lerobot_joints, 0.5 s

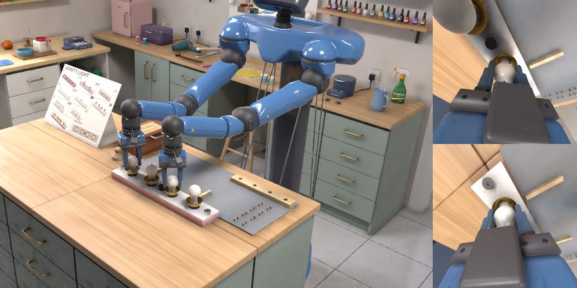R joints -4 62 48 0 -110 117, 727 -168 82, 0 0 -100, -92 39 0, 43. L joints -14 68 36 0 -104 -117, 727 51 82, 0 0 -100, -75 66 0, 43. Torso joints 582. Base. Camera 1858 1199 999, -69 -58 -43, -66 75 4
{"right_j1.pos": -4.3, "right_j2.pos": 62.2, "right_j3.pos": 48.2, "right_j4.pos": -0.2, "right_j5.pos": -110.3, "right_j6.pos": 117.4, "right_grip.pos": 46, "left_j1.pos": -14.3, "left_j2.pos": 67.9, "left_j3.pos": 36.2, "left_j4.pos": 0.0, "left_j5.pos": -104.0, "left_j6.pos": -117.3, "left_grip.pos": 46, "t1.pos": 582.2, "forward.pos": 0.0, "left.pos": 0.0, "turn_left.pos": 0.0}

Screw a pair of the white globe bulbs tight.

{"right_j1.pos": -4.3, "right_j2.pos": 62.3, "right_j3.pos": 48.0, "right_j4.pos": -0.2, "right_j5.pos": -110.5, "right_j6.pos": 166.5, "right_grip.pos": 37, "left_j1.pos": -14.2, "left_j2.pos": 68.4, "left_j3.pos": 35.0, "left_j4.pos": -0.3, "left_j5.pos": -103.8, "left_j6.pos": -166.7, "left_grip.pos": 39, "t1.pos": 582.2, "forward.pos": 0.2, "left.pos": 0.1, "turn_left.pos": 0.0}
